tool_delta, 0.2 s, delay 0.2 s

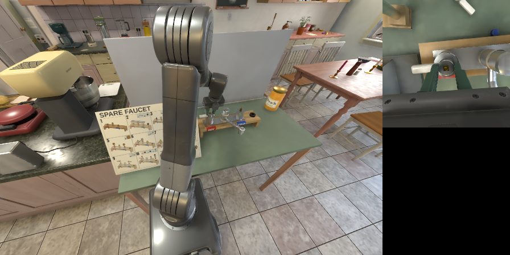R 117 497 611, -5 97 22, 97 0 23, 30. Base. Head -14 46. Camera 662, 0 72 70, 100 0 0

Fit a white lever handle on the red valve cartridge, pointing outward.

R499500500500499501515 B500500500
